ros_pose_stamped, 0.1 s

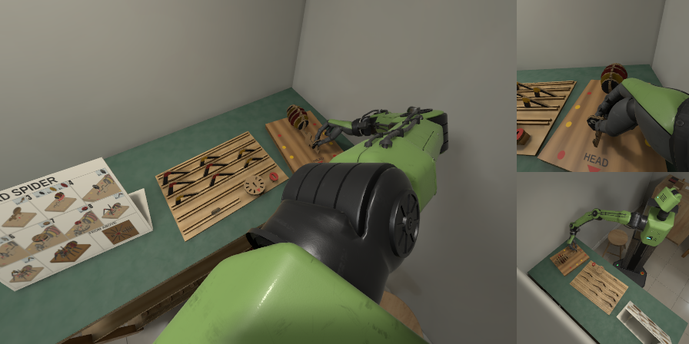R 229 -635 99, 31 56 -77, 87 -49 0, 1, tips 15 39 125, 24 55 125, 7 55 126, -10 44 56. Base. Head -52 58. Camera 93 -55 725, 33 -42 -85, -79 -62 0
pose: {position: {x: 0.2288, y: -0.6352, z: 0.0989}, orientation: {x: -0.811, y: -0.476, z: -0.293, w: 0.170}}
gripper: {position: 0.0013}
thumb: {thumb_x: 0.0152, thumb_y: 0.0390, thumb_z: 0.1245}
index: {index_x: 0.0237, index_y: 0.0552, index_z: 0.1252}
middle: {middle_x: 0.0071, middle_y: 0.0553, middle_z: 0.1256}
ring: {ring_x: -0.0100, ring_y: 0.0436, ring_z: 0.0559}
base: {forward: 0.0000, left: 0.0000, turn_left: 0.000}
head: {pan: -0.908, tilt: 1.011}

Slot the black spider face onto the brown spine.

pose: {position: {x: 0.2284, y: -0.6350, z: 0.0922}, orientation: {x: -0.811, y: -0.476, z: -0.293, w: 0.171}}
gripper: {position: 0.0000}
thumb: {thumb_x: 0.0175, thumb_y: 0.0525, thumb_z: 0.1203}
index: {index_x: 0.0220, index_y: 0.0489, index_z: 0.1229}
middle: {middle_x: 0.0062, middle_y: 0.0477, middle_z: 0.1219}
ring: {ring_x: -0.0099, ring_y: 0.0432, ring_z: 0.0559}
head: {pan: -0.906, tilt: 1.012}
